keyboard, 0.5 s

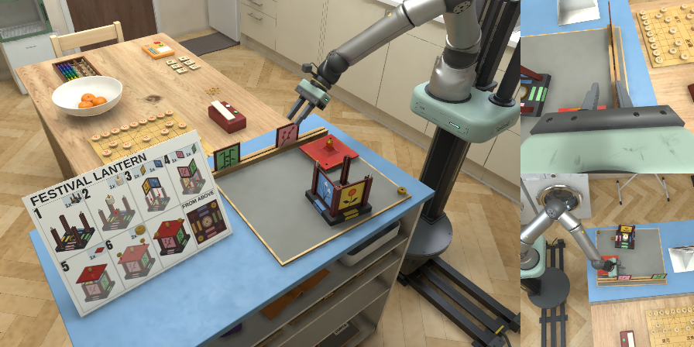R 113 719 1122, -60 70 -38, -54 0 84, 30. Base. Camera 858, 0 65 76, 100 -1 0

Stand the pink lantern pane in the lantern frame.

> a19 f25 w16 k1 x8
